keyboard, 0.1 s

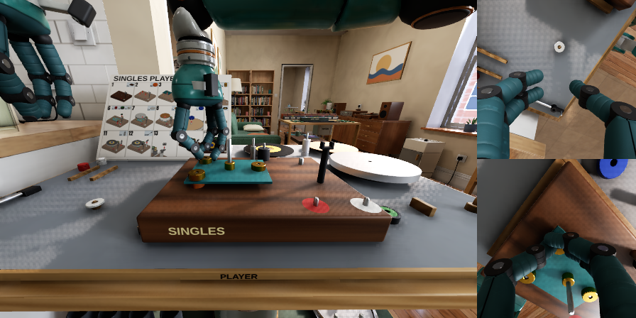R -70 88 296, -1 100 0, 70 1 71, 0, tips 0 -8 142, 12 -5 139, -12 17 147. L -264 2 224, 1 100 0, 42 0 -91, 30, tips 0 24 146, 12 -23 147, -12 -23 147. Base. Head 0 19. Camera 178, 0 32 95, 100 0 0

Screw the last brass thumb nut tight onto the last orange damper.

R> r1 q1 thumb 0 -10 4 index 0 5 2 middle 0 12 3 L> x1
